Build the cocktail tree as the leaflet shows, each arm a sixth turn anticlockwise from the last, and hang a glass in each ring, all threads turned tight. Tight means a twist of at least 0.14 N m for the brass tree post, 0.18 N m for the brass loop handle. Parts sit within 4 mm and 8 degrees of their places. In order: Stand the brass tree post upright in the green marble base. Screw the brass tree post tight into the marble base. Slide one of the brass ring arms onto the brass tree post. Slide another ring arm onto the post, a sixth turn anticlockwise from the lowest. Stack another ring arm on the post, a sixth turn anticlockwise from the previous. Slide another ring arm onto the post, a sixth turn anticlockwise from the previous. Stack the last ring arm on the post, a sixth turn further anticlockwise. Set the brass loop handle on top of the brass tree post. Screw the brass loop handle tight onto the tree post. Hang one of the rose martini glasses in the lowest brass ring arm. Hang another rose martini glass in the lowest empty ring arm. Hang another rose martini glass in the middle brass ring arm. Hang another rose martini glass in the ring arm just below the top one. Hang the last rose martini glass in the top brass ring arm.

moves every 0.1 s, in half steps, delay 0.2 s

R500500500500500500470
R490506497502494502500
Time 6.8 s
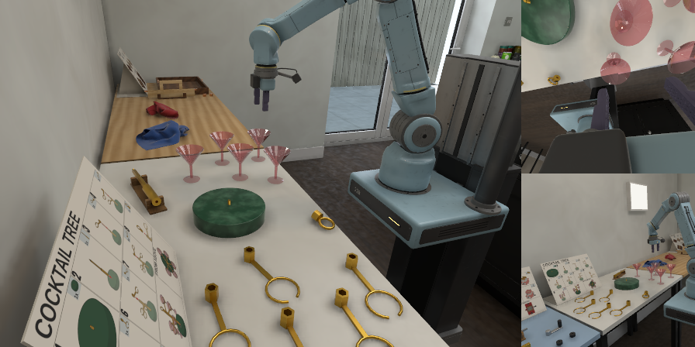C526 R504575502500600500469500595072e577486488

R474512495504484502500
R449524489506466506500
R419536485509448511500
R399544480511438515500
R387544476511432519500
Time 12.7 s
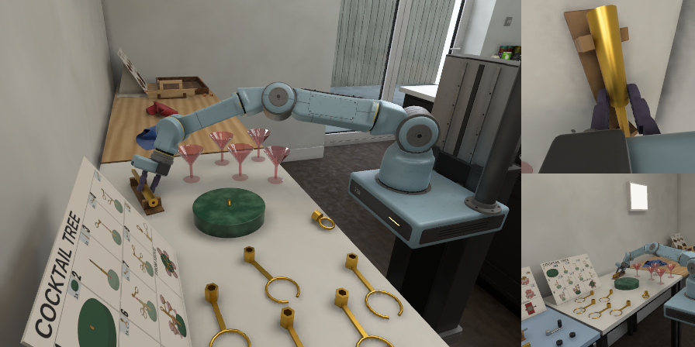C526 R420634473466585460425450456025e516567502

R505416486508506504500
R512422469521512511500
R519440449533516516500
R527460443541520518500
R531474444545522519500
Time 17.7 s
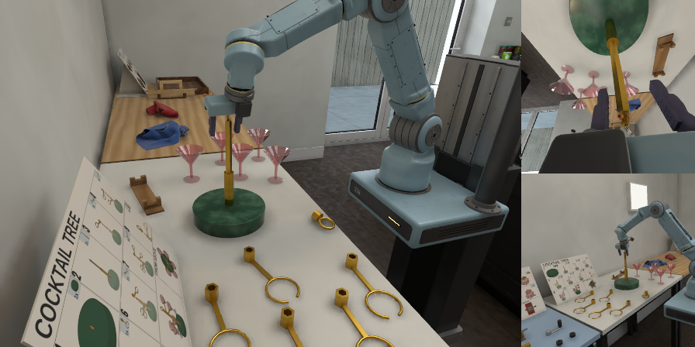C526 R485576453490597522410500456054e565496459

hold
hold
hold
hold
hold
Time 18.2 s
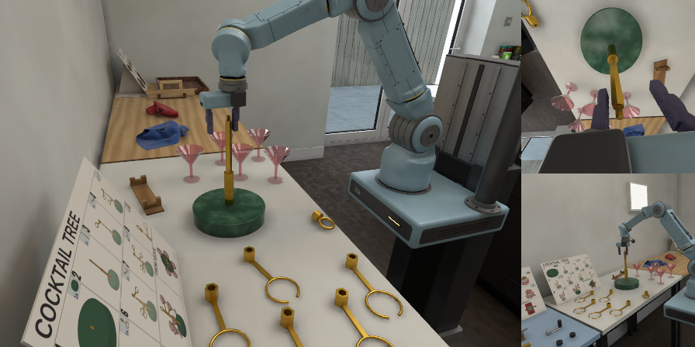C526 R484575452500600500411500455054e561497468

hold
R500502502
hold
R502502500
hold
R500500500
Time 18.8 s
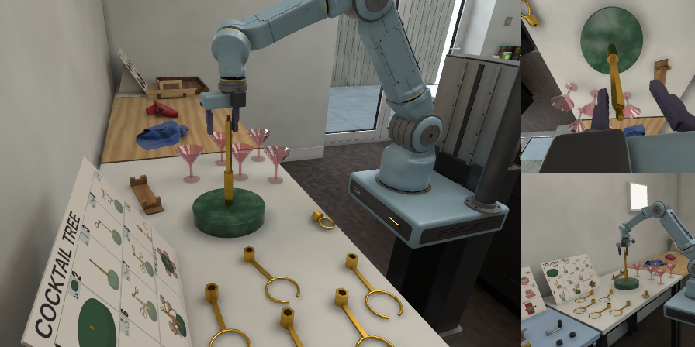C526 R484575452500600500411500455054e560497468

R498500500500500500460
R496500498498502500460
R492498496498502500460
R492498498500502500460
R496500500500502500500
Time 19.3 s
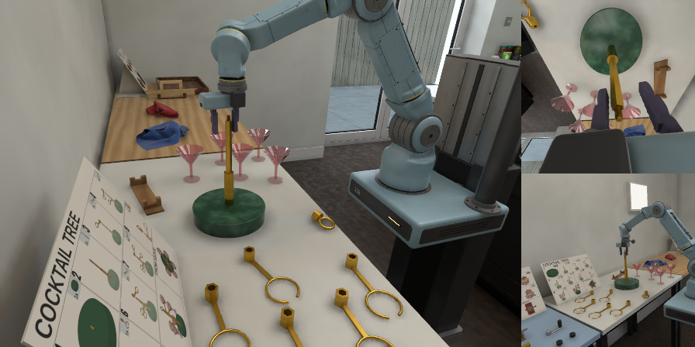C526 R484575452500600500410500456033e560497468

R500500500500502500500
R500500500500504500500
R500500498500524500500
R500500498500550500500
R500500496500576500500
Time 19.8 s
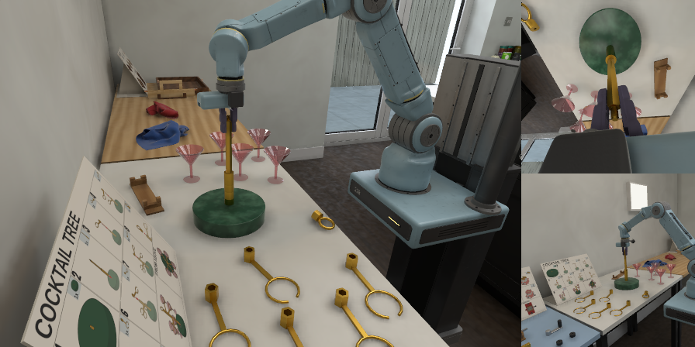C526 R483575451500600500408500460014e560498468

R500500494500596500500
R498500494500606500500e504508464
R496500494500610498500
R496500494500612498500
R494500496500612498500
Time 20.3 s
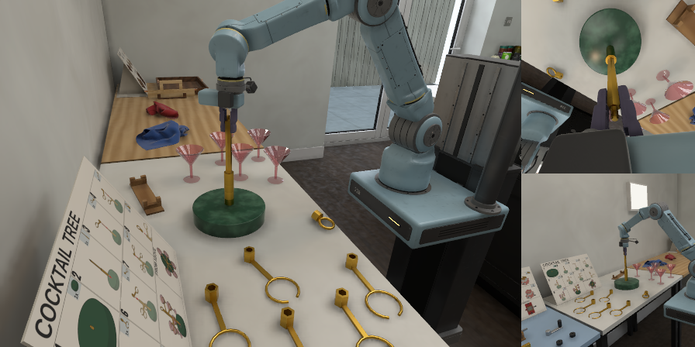C526 R483575450500600500408500540014e561498462

R492500496500616498500
R492500498500616498500e496518460
R492500500498614498500e494520458
R490502501498616498500
R492502504498616498500
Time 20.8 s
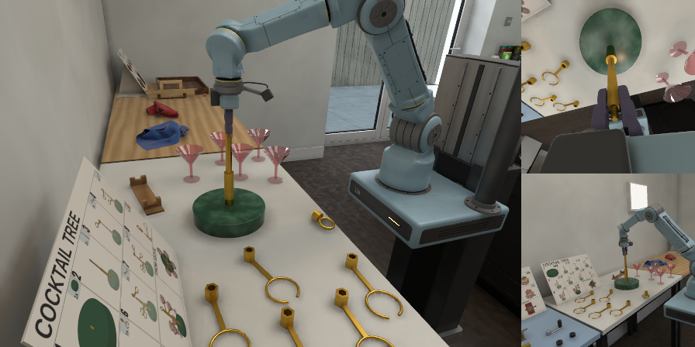C526 R482575449499600500492500600014e561501453

R492502506498616498500
R492502506498614498500
R494502508498614498500e490532461
R493502510498616498500e492534458
R495502510498614498500e492536460
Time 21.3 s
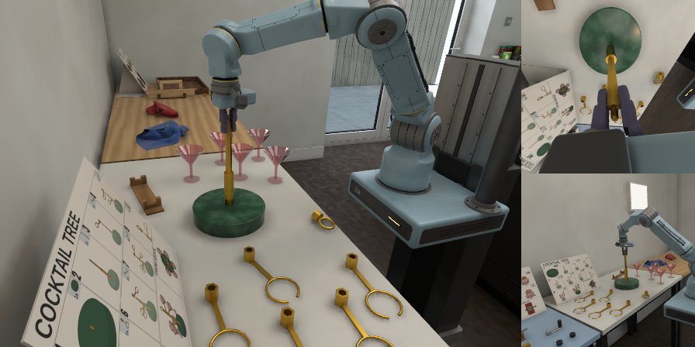C526 R480575449500600500585500553014e560507442

R497502510500614500500
R499502510500614498500
R499502510500616498500
R501502510500616498500
R504502508500616498500
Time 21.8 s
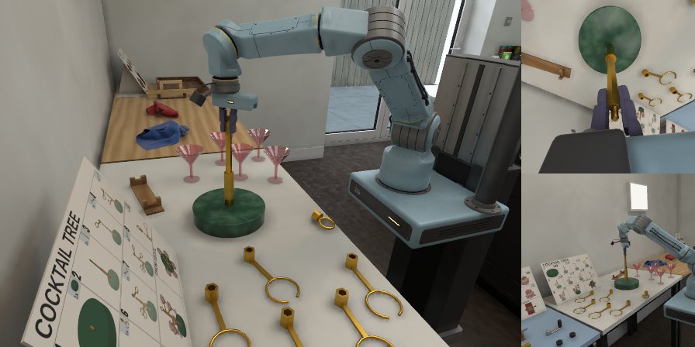C526 R480575451500600500587500451014e559517431

R504500506500616498500e484556463
R504500506498616498500
R504500504498614498500
R504500502498616498500
R504500500498616500500
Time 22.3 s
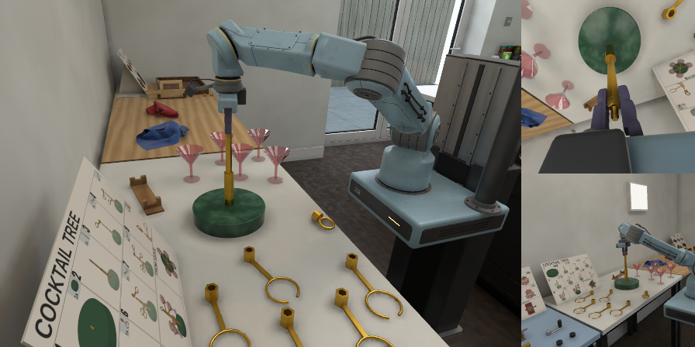C526 R482575452500600500496500400014e556531420

R502500500498616500500
R502500498498616500500
R500498498498604500500
R498498498498586500500
R498498500500554502500
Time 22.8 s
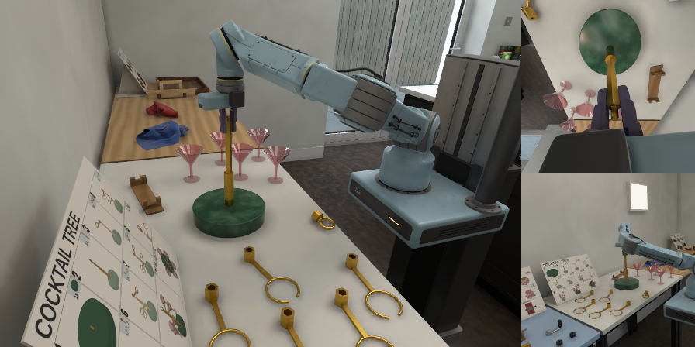C526 R483576451501600500410501456014e552546415

R496498502500524502500
hold
hold
R500500500500500500500
hold
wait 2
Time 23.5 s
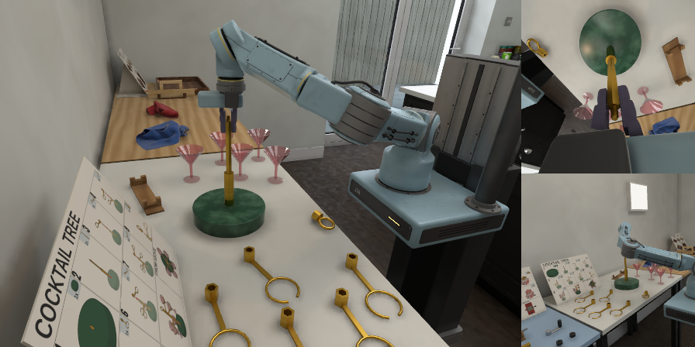C526 R484576450501600500401501488014e550552414

R498500502500498500510
R496498504500494502509
R500498506500470502500
R502500508500440502500
R499500510500412502500
R498500508500394502500
R494500508502386502500
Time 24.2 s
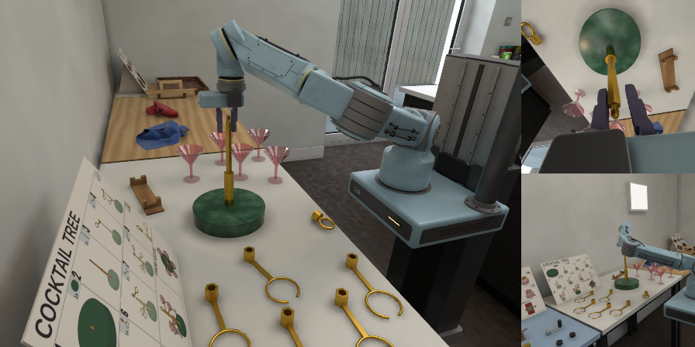C526 R484576451500600500406500466023e551549414

R492500506502382502500
R490500503500382502500
R490500503500384502500
R490500499500384502500
R490500495500384502500e506452534
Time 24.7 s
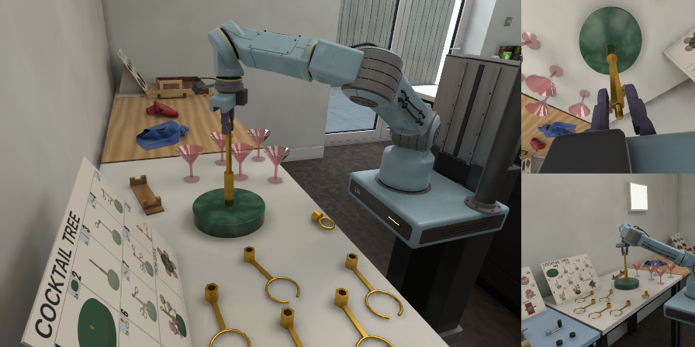C526 R482576453500600500485500401023e555532420

R490498493500384502500e504458536
R492500494502386500500
R494498492500384500500
R495498490500384502500
R499500490500384502500
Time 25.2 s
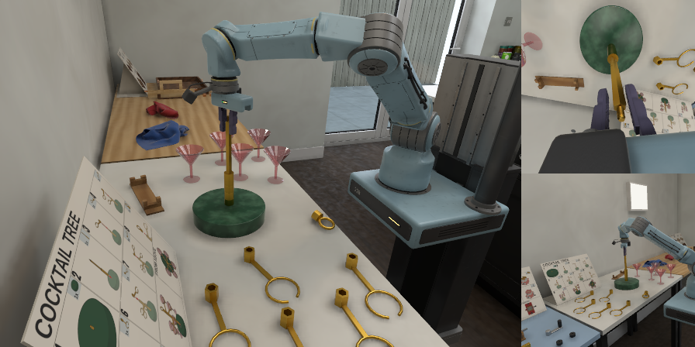C526 R479576452500600500581500442023e558519430

R503500488500382502500e506468536
R505500490500384500500e506472534
R507500490500384500500e504474534
R506498492500382502500
R508498492500384502500
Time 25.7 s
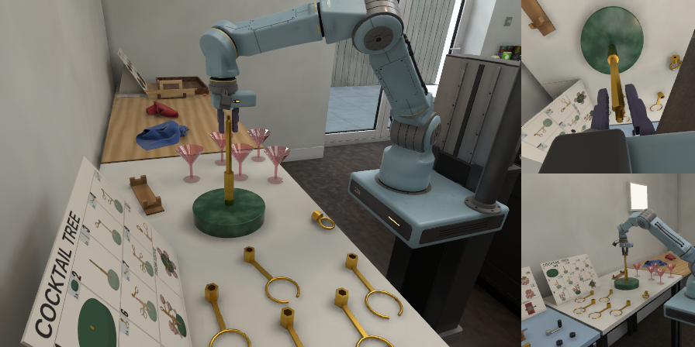C526 R479576449500600500589500546023e559509441

R510500495500384502500
R512500497500384502500
R512500501502382502500
R510500505502384502500
R510500505500388500500
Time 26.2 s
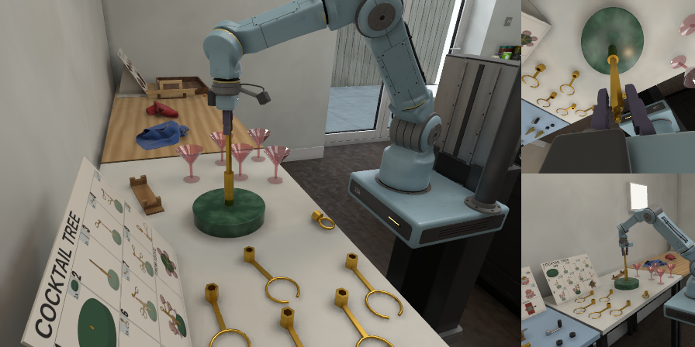C526 R481576448500600499498501600023e561502452

R510498507500388500500e502488530
R506498508500388502500e502490528
R504500508500388502500e498492530
R499500510500402500500
R496500506500422500500
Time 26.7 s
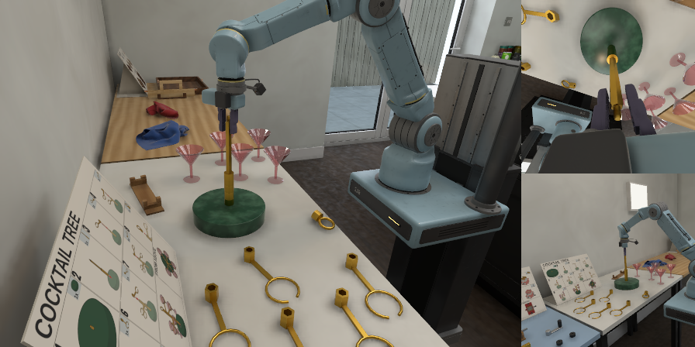C526 R484576449500600500411500546023e561498461

R496500502500452500500
R498500502500482500500
hold
hold
R500500502500498500477
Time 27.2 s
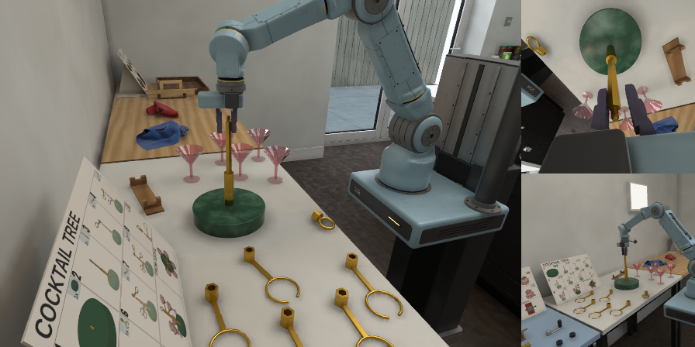C526 R483576451500600500401500487023e560498466

R500500502500494500500
hold
R500500498500504500500
R500500498500528500500
R498500496500556500500
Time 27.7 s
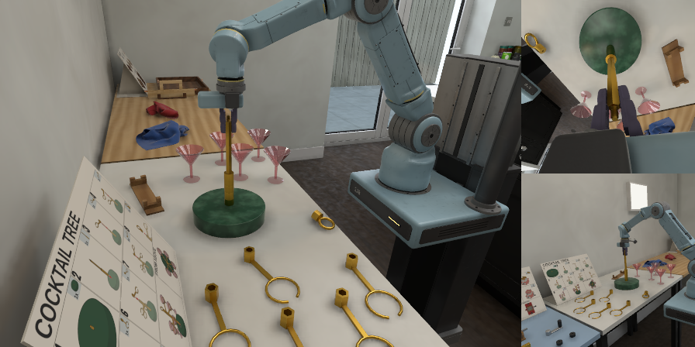C526 R483576451500600500401500485014e560498466

R498500494500584500500
R496500494500602500500
R494500494500612500500
R494500494500612500500e502512460
R492500496500614498500
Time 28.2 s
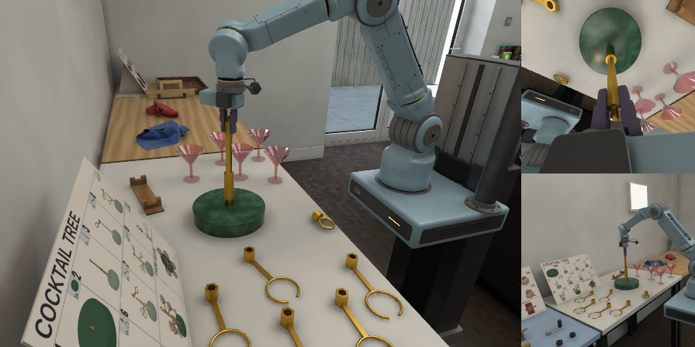C526 R483576450500600500415500552014e561498462

R490500497500618498500
R490500499498618498500
R490500501498618498500
R490500503498616498500e494522458
R490500505498616498500
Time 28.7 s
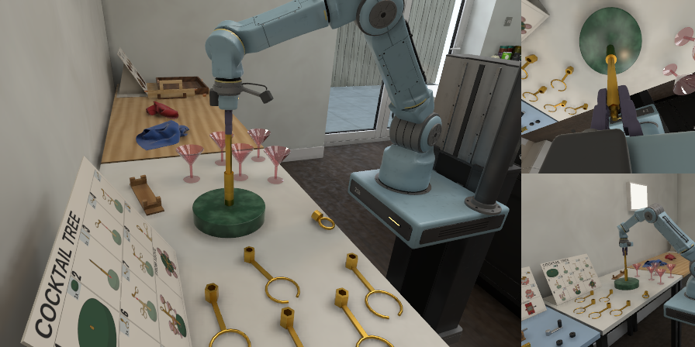C526 R482576449500600500507500600014e561502452

R490500507498618500500
R491500510500618500500
R493502510500620498500
R493502512500618500500e492536458
R495502512500618500500e492540456
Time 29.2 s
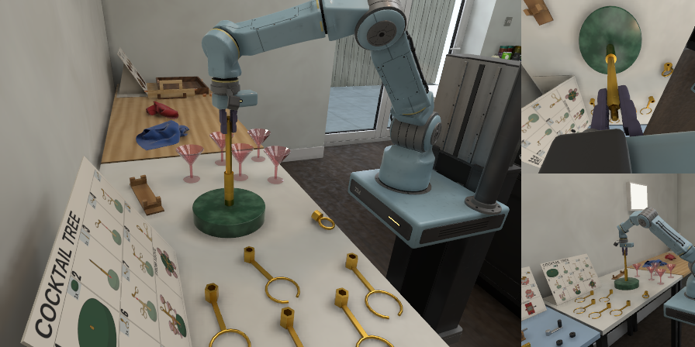C526 R480576449500600500592500539014e560508441

R497500512500618498500e492540458
R499500512500618498500e490542459
R501500510500618498500e490546459
R503500510500618498500e488550461
R504500508500618498500
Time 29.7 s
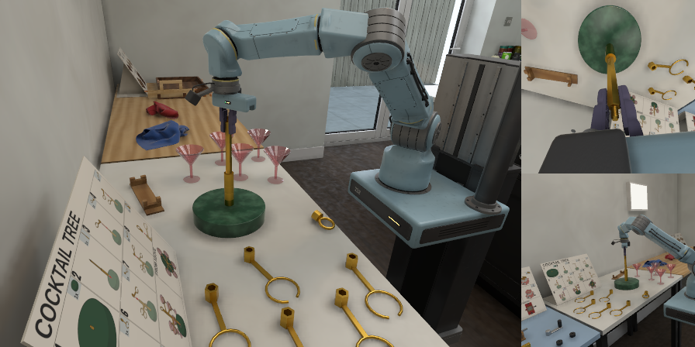C526 R480576451500600500576500435014e559518430

R506500506500618498500
R506500504498618498500
R506500502498618498500
R504500500498618500500
R504500498498618500500
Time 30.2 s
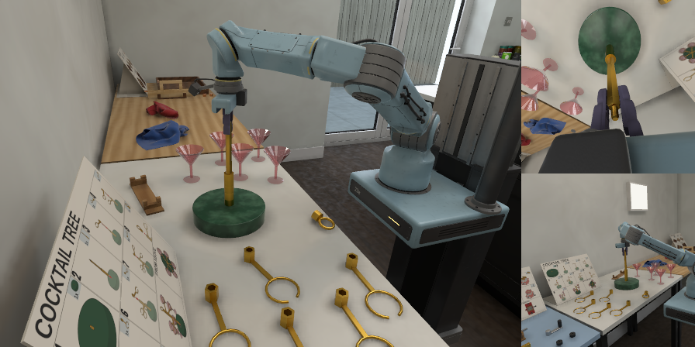C526 R482576452500600501475501403014e556532420

R502498498498616500500
R500498498498602500500
R498498498498582502500
R498498498500552502500
hold
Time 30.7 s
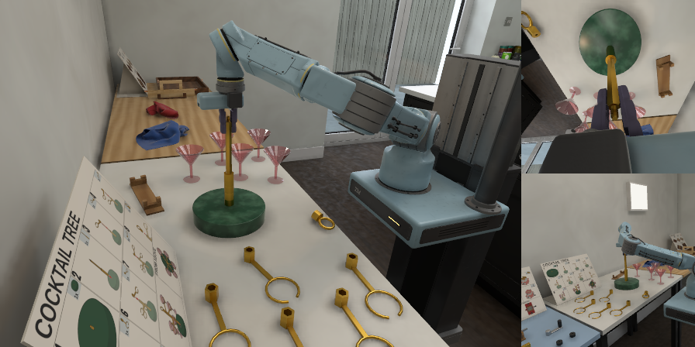C526 R484576451501600500405501470014e552547415

R496498502
hold
R500500500500500500500
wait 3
R498500500500500500510
R498500502500500500509
R498498502500494502500
